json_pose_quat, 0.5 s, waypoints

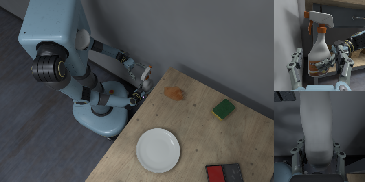R 410 4 585, 52 74 -41, 82 -57 2, 55. L 360 50 679, 66 -75 6, -75 -66 -1, 86. Camera 443 -689 1903, -8 44 -89, 100 0 -9
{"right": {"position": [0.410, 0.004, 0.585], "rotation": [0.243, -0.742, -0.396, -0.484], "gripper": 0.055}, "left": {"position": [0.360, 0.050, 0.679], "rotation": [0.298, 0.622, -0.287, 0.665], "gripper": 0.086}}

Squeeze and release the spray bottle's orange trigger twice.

{"right": {"position": [0.417, -0.026, 0.705], "rotation": [0.247, -0.753, -0.341, -0.505], "gripper": 0.044}, "left": {"position": [0.318, 0.059, 0.679], "rotation": [0.297, 0.622, -0.286, 0.666]}}
